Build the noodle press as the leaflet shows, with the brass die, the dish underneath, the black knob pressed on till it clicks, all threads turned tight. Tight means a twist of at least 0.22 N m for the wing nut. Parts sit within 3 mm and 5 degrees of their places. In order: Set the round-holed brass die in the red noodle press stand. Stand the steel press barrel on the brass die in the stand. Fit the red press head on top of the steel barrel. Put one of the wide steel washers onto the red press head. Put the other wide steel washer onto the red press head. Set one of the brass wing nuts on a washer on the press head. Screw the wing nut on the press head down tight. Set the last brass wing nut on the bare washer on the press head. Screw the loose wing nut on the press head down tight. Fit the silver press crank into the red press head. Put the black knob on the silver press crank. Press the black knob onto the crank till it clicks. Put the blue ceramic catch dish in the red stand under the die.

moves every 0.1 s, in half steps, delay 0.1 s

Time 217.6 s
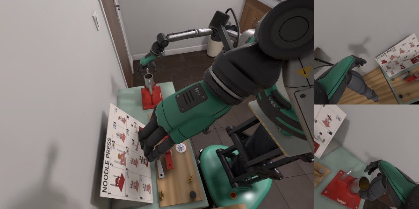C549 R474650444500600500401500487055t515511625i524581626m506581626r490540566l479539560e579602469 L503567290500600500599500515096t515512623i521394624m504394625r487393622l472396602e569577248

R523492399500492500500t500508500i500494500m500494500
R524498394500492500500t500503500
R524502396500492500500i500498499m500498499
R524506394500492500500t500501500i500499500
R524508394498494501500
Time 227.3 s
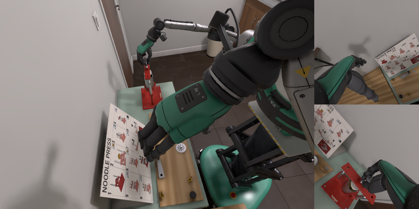C549 R472633449500600500407500462003t515537624i524552625m506559626r490543556l479540553e575602468 L503567290500600500599500515096t515512623i521394624m504394625r487393622l472396602e569577248

hold
hold
hold
hold
hold
hold
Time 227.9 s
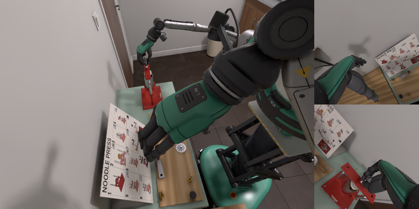C549 R472633449500600500407500462003t515538624i524552625m506560626r490543556l479540553e575602468 L503567290500600500599500515096t515512623i521394624m504394625r487393622l472396602e569577248

hold
R503494497
hold
hold
hold
R502498499501500502500
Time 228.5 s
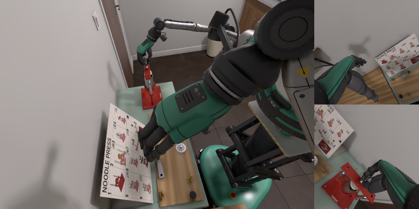C549 R473633449500600500407500462003t515538624i524552625m506560627r490543556l479540553e576601468 L503567290500600500599500515096t515512623i521394624m504394625r487393622l472396602e569577248

R504500499503500503500
R508504498506500507500
R508504498506498507500
R508504498506498507500
R505502497505500505500
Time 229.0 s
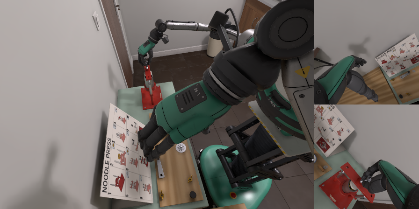C549 R473634449496600504408498462003t515538624i524552625m506560627r490543556l479540553e578600469 L503567290500600500599500515096t515512623i521394624m504394625r487393622l472396602e569577248

hold
R504496499
hold
hold
hold
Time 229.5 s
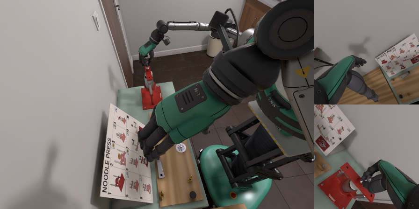C549 R474635449495600506408498462003t515539624i524552625m506560627r490543556l479540553e580599470 L503567290500600500599500515096t515512623i521394624m504394625r487393622l472396602e569577248

hold
hold
R500496500
hold
R499498502500502500500
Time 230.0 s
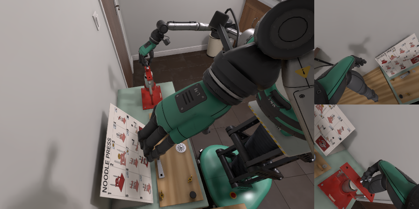C549 R474635449495600506408498462002t515539623i524551625m506561627r490543556l479540553e580600470 L503567290500600500599500515096t515512623i521394624m504394625r487393622l472396602e569577248

R499502502500504500500
R501506502500504500500
R502508499
R502508499
R502512499
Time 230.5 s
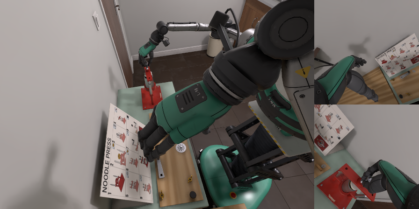C549 R474636449495600506407497464002t515539623i523551625m506561627r490543556l479540553e580600470 L503567290500600500599500515096t515512623i521394624m504394625r487393622l472396602e569577248

R500516500
R500496500500500500500
hold
hold
hold
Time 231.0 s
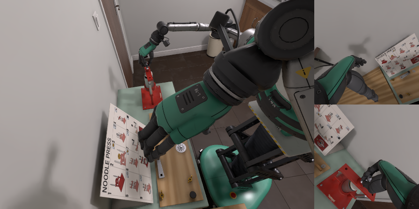C549 R473637450495600506407497464001t515540623i523550625m506561627r490543556l479540553e580600470 L503567290500600500599500515096t515512623i521394624m504394625r487393622l472396602e569577247

R502496499
hold
hold
R500494500
R502492499
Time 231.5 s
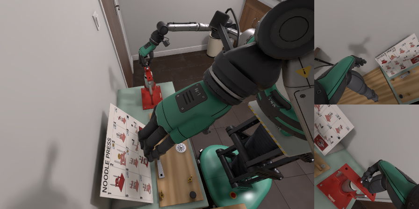C549 R474637450495600506407497464001t515540623i523550625m506561627r490543556l479540553e580600470 L503567290500600500599500515096t515512623i521394624m504394625r487393622l472396602e569577248

R502490499
R502490499
hold
R502494499499500498500
hold
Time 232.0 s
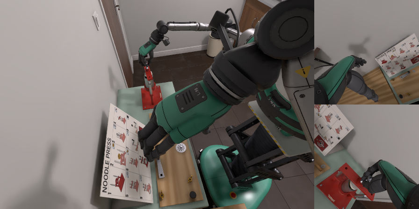C549 R474636450495600506407497464001t515540623i523550625m506562627r490543556l479540553e580600470 L503567290500600500599500515096t515512623i521394624m504394625r487393622l472396602e569577248

R499494498500500500500
hold
hold
hold
hold
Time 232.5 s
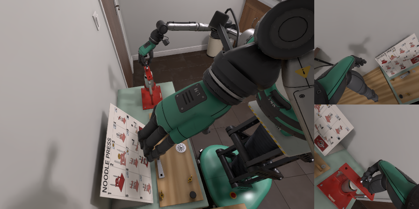C549 R473635449495600506407498464001t515540623i523550625m506562627r490543556l479540553e580600470 L503567290500600500599500515096t515512623i521394624m504394625r487393622l472396602e569577248

hold
hold
R502496499
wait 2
R504496499502502501500
R503496497503506503500
R503496497505508505500
R505496495505510505500
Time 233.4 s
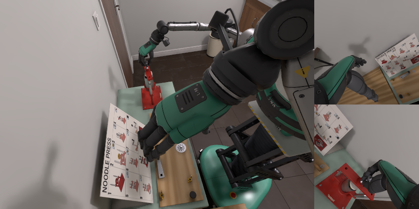C549 R474635449494600507406497466001t515540623i523550625m506562627r490543556l479540553e580599470 L503567290500600500599500515096t515512623i521394624m504394625r487393622l472396602e569577248

R505494497505508505500
R503494497503506505500
R501494498503504503500
hold
hold
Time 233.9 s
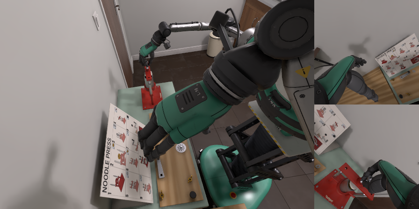C549 R474635449492599512404495472001t515540623i523550625m506562627r490543556l479540553e582598471 L503567290500600500599500515096t515512623i521394624m504394625r487393622l472396602e569577248

hold
hold
R502496499
hold
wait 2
R500498500
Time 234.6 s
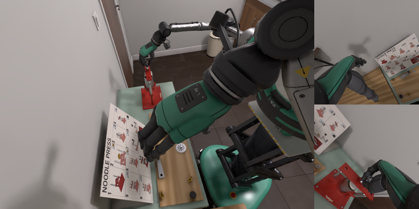C549 R474635449492599511404495472001t515540623i523550625m506562627r490543556l479540553e582598471 L503567290500600500599500515096t515512623i521394624m504394625r487393622l472396602e569577248

R500500500
R500504500
R502506499
R502508499
R502508499
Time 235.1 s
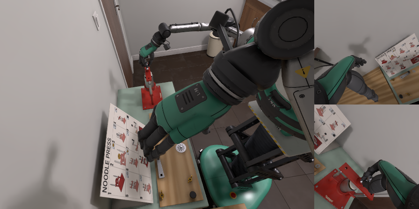C549 R474637449491599511404495472001t515540623i523550625m506562627r490543556l479540553e582598471 L503567290500600500599500515096t515512623i521394624m504394625r487393622l472396602e569577248

R501508498
R501508498
R502508499
R502508499
R502508499
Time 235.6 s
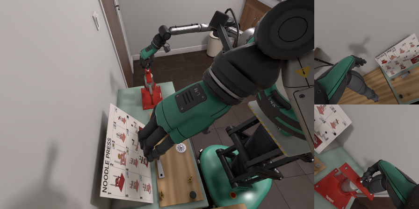C549 R474640449492599511404495472001t515540623i523550625m506562627r490543556l479540553e583599471 L503567290500600500599500515096t515512623i521394624m504394625r487393622l472396602e569577248

R500508500
R500508500
R501508498
R501508498
R502506499
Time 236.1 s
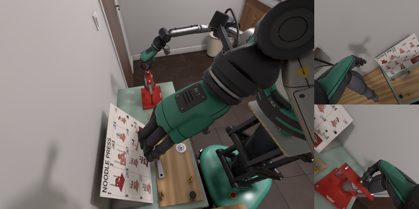C549 R474643449492599511404495472001t515540623i523550625m506562627r490543556l479540553e583599471 L503567290500600500599500515096t515512623i521394624m504394625r487393622l472396602e569577248

R500506500
R502506499
R502508499
R502512499
R500512500
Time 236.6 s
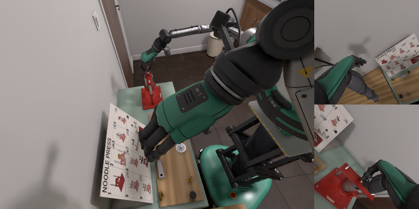C549 R474645449491599512404494472001t515540623i523550624m506562627r490543556l479540553e583599471 L503567290500600500599500515096t515512623i521394624m504394625r487393622l472396602e569577248

R500496500
hold
hold
hold
hold
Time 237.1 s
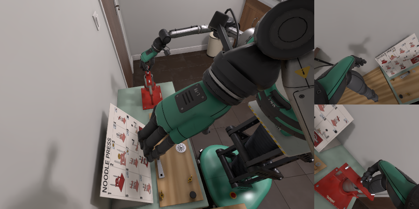C549 R474645449491599512404495472001t515540623i523550624m506562627r490543556l479540553e583599471 L503567290500600500599500515096t515512623i521394624m504394625r487393622l472396602e569577248

hold
R500502500t500508497i499498499m500494497l500499501
Rt500501500i500499500m500499500l500500501
Rt500499500i500501500m500501500l500501500
R500500500t500499500i500502500m500501500l500501499
Rt500498500i500503500m500502500
Rt500498500i500504500m500502500
Rt500492500i501513501m500506499r500498502l500500502
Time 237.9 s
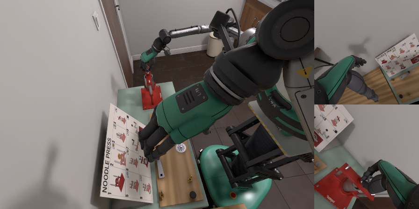C549 R474645449491599512404495472005t515538623i523551624m506564627r490543556l478540553e583599471 L503567290500600500599500515096t515512623i521394624m504394625r487393622l472396602e569577248

Rt500486501i500518501m500509499r500499504l501498503
Ri500519500m500506498r500498507l501498503
Ri500509500m500502499l501499503
Rt500497500i500502500r499500503
Rr500500502
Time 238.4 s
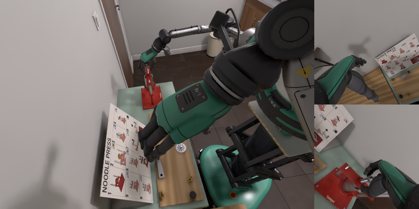C549 R474645449491599512404495472034t515524624i523573625m506572625r490541562l479538557e583599471 L503567290500600500599500515096t515512623i521394624m504394625r487393622l472396602e569577248

R500496500r500499503l500500501
R502488499
R502474499l500501501
R500450500
R500438500l500501501
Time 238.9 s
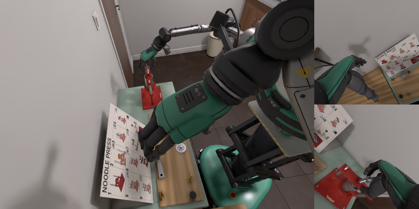C549 R474642449491599512404495472034t515523624i523571625m506572625r490540566l479539559e583599471 L503567290500600500599500515096t515512623i521394624m504394625r487393622l472396602e569577248

R500442500
R502458499
R500480500
R500492500
R500500500
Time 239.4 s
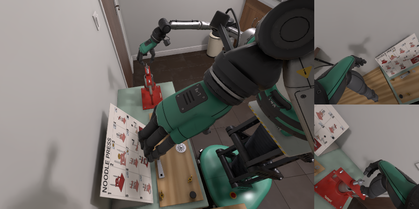C549 R474631449491599512404495472034t515523624i523571625m506572625r490540566l478539559e582598470 L503567290500600500599500515096t515512623i521394624m504394625r487393622l472396602e569577248

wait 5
R500500500
hold
R500500500
hold
hold
Rt500497501i500504501m500497499
Rt500488502i498514503m499485489
Rt500476501i496525501m499473471
Rt501471498i495527497m500478460
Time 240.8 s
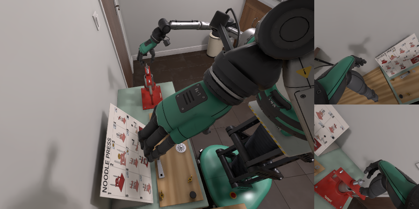C549 R474631449491599512404495472042t515515626i522582628m506560618r490540566l478539559e581598470 L503567290500600500599500515096t515512623i521394624m504394625r487393622l472396602e569577248

Rt501478497i494519496m501490465
Rm501500481
Rt500496499m500500492
Rm500499497
Rt500501500i500498500
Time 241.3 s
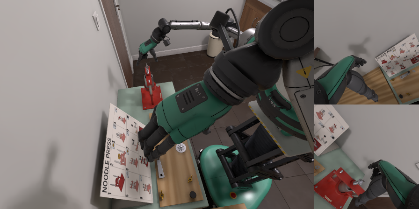C549 R474631449491599512404495472072t515488623i515606624m506544576r490540566l478539559e581598470 L503567290500600500599500515096t515512623i521394624m504394625r487393622l472396602e569577248

R501500489500502500500t500507501i500493502
R503500472500504500500t500512501i500488501
R505508443498508499500t500513500i500485498
R507518417498514499500t500512495i500487493
R509534400498520499500t500512488i500488486
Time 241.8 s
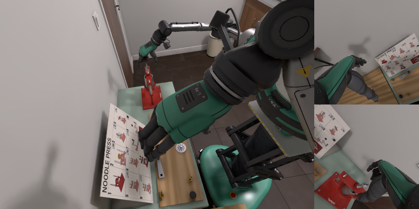C549 R474632442492599511403495476049t516502624i516589624m506543575r490540566l478539559e580599470 L503567290500600500599500515096t515512623i521394624m504394625r487393622l472396602e569577248

R510546396498522499500t500511484i500489486
R512554396496524499500t500509488i501490491
R510558398496524499500i500498496
R510560398496524499500t500503498i500498499
R510562398498524499500t501505499i501497500e449546458
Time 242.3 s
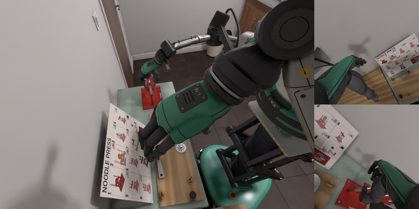C549 R477645416496599509400496495027t516518607i516575608m506543575r490540566l478539559e572607465 L503567290500600500599500515096t515512623i521394624m504394625r487393622l472396602e569577248

R509562400496524501500t500502499i500497499m500500499
R509560400496524501500t500500499i500499500m500501500
R510564404496524499500t500499500i500499500
R510564406498524501500t500503500i500496499m500500499r500500499l500500499
R510566406496524501500t500502500i500499500m500499500r500500501l501500500
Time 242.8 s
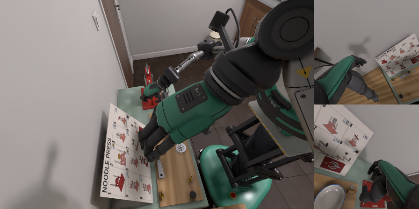C549 R479661391498600507401497516023t516520606i517572608m506544574r490540566l478539559e560620452 L503567290500600500599500515096t515512623i521394624m504394625r487393622l472396602e569577248

R510566404496524501500i500498500r500501500
R510568404496524501500t501501500i500502501r500500501l500500501e467546416
R510570406496524501500e472542412
R509572409496524501500e480540408
R511572408496524501500e486538402
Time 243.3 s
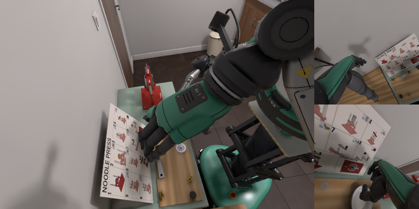C549 R481678367498600504407497537020t517523606i517571608m506543574r490540567l478539560e551633432 L503567290500600500599500515096t515512623i521394624m504394625r487393622l472396602e569577248

R510576413496524501500
R510578414497522503500
R508578430499518502500
R506572445499512502500
R504554468498506501500
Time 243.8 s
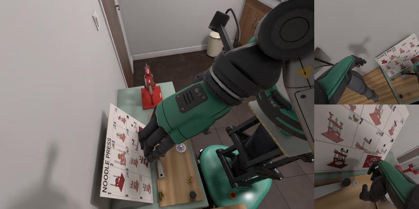C549 R483697347498600502416497554020t517523606i517572608m506543574r490540567l478539560e549641407 L503567290500600500599500515096t515512623i521394624m504394625r487393622l472396602e569577248

R502532485
R499512498
R500504500
hold
hold
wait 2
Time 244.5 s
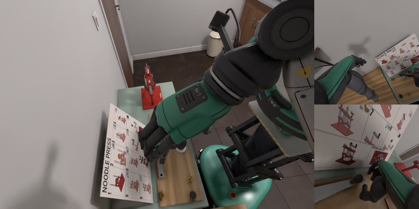C549 R484704344498600501417498555020t517523606i517572608m506543574r490540567l478539560e551643401 L503567290500600500599500515096t515512623i521394624m504394625r487393622l472396602e569577248

R500502500
R501504502
R501508502
R501510502
R501512502
R501512502
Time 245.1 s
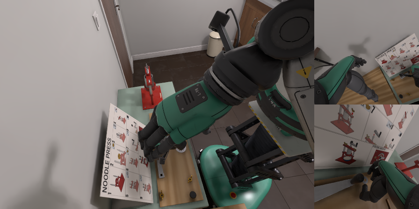C549 R484705344498600501416498555020t517523606i517572608m506543574r490540567l478539560e551644401 L503567290500600500599500515096t515512623i521394624m504394625r487393622l472396602e569577247

R501510502
R502510499
R500510500
R500508500
R500498500
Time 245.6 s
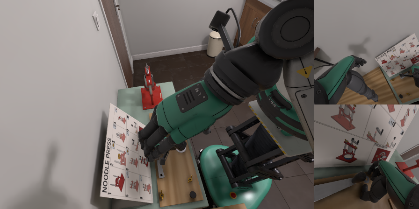C549 R484707344498600501416498555020t517523606i517572608m506543574r490540567l478539560e552644401 L503567290500600500599500515096t515512623i521394624m504394625r487393622l472396602e569577248

Rt500499501
hold
R501500502
hold
hold
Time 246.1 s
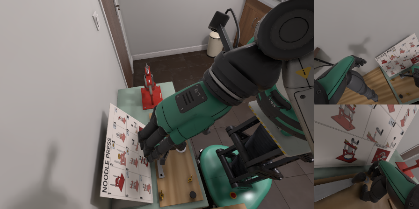C549 R484707344498600501417498555021t517522606i517572608m506543574r490540567l478539560e552644401 L503567290500600500599500515096t515512623i521394624m504394625r487393622l472396602e569577247

R500500500t500505500i500495500
hold
Rt501504500i501495500
Rt501502500i501495500
Ri501495500
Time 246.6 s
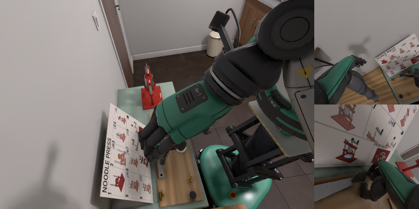C549 R484707344498600501417498555013t517527606i518566608m506543574r490540567l478539560e552644401 L503567290500600500599500515096t515512623i521394624m504394625r487393622l472396602e569577247

R500502500t500502500i500495500
Rt500503500i500495500
Rt500504500i500495500
Rt500501499i500498499r500500499
Rt501503498i501496497m500500498r500500497l501500498
Rm500500497
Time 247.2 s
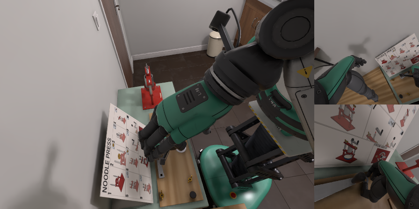C549 R484707344498600501417498555009t517529607i518561609m506543574r490540566l478539560e552644401 L503567290500600500599500515096t515512623i521394624m504394625r487393622l472396602e569577248

Rt500503499m500500497r500500497l501500497
Rm500500497r500500497
Rm500500497r500500497l500500498
Rm500500497r500500497l500500498
R500500500
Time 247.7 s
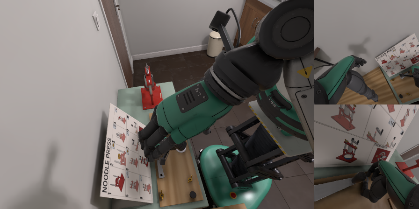C549 R484707344498600501416498555008t518530607i518562608m506543569r490540562l479539556e552644401 L503567290500600500599500515096t515512623i521394624m504394625r487393622l472396602e569577247

R500498500m500500497r500501498l500501498
R501494502
R499484502
R500470506m500501499r499501499l500501498
R499448519500502500500
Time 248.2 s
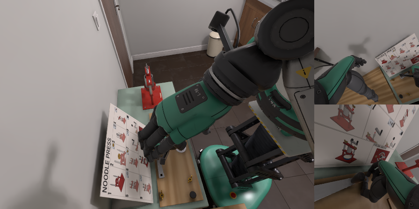C549 R484706344498600501417498555008t518530607i518562608m506543566r491541559l479540554e552644401 L503567290500600500599500515096t515512623i521394624m504394625r487393622l472396602e569577247

R497432536500504500500
R494424555500506500500m500501499r500501499
R494424570500508500500
R492426581500508500500e493476568
R492428587500508500500e496472569
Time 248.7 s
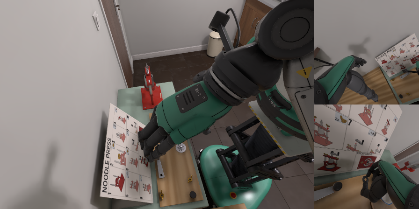C549 R483690354498600501419497558009t518530607i518562608m506545564r490542557l478541552e550642412 L503567290500600500599500515096t515512623i521394624m504394625r487393622l472396602e569577247

R491430589501508498500
R491432589501510498500
R491434591500510500500
R492436593500508500500
R492438595502508499500
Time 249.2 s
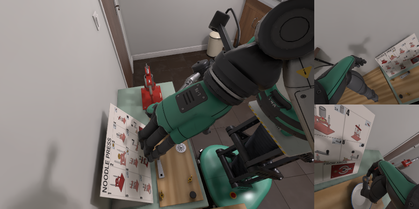C549 R481673376498600501423497564009t518530607i518562608m506545564r490542557l478541552e551635429 L503567290500600500599500515096t515512623i521394624m504394625r487393622l472396602e569577247

R492440593501508498500e511464557
R490442594499510498500e513462557
R488442596500510500500
R491444598500508500500
R491446598500508500500
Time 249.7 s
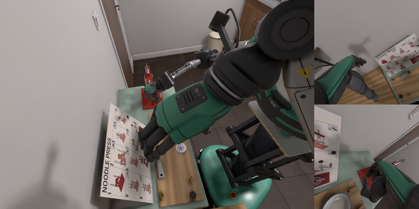C549 R478658400498600501428498570009t518530607i518562608m506545564r490542557l478541552e555627443 L503567290500600500599500515096t515512623i521394624m504394625r487393622l472396602e569577248

R491452600500508500500
R490458602502508499500
R492476593502508499500
R493494576
R496508547
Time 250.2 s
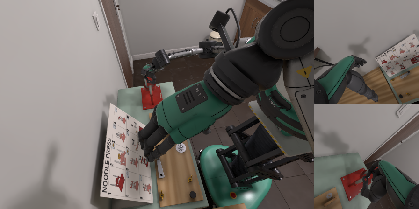C549 R476647425498600502433497574009t518530607i518562608m506545564r490542557l478541552e561620454 L503567290500600500599500515096t515512623i521394624m504394625r487393622l472396602e569577248

R498510523500502500500e509488512
R500506506e503494505
R499502502
hold
hold
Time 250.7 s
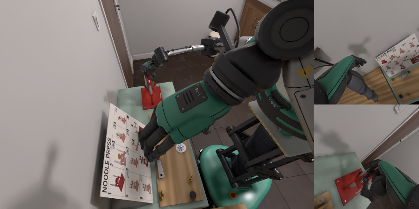C549 R476649432499600502434498575009t518530607i518562608m506545564r490542557l478541552e564618457 L503567290500600500599500515096t515512623i521394624m504394625r487393622l472396602e569577248

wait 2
R500500500
R501502502
R501506502
R501508504
R499510502t499502497i501495499
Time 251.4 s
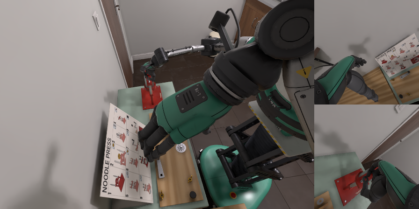C549 R475649432498600502434498575009t518530607i518562608m506545564r490542557l478541552e564618457 L503567290500600500599500515096t515512623i521394624m504394625r487393622l472396602e569577248

R499510502
R500510500
R502510501
R500510500
R500514500
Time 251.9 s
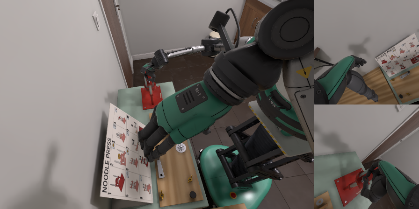C549 R475652432498600502434497575009t517530605i518563609m506545564r490542557l478541552e565619457 L503567290500600500599500515096t515512623i521394624m504394625r487393622l472396602e569577248

R500496500t500502500i501494497
hold
hold
hold
R500500500
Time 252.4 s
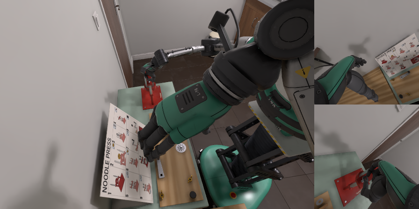C549 R475651432499600502434498575008t517531606i518563609m506545564r490542557l478541552e565619457 L503567290500600500599500515096t515512623i521394624m504394625r487393622l472396602e569577248

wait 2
R500498500
R500496500t499500500m500500501l500500501
R500492500i500495497m500499502r500500501
Rm500499503r500500502l501499502
Rt500501499i501495497r500499502
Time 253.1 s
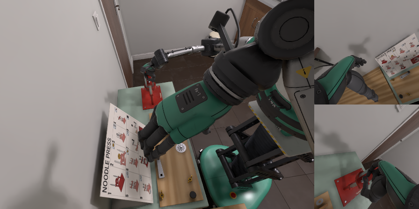C549 R475651432499600502434498575009t517530607i518562609m506544565r490542558l478541552e564619457 L503567290500600500599500515096t515512623i521394624m504394625r487393622l472396602e569577248

hold
hold
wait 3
R500500500
R501502502
R501506502
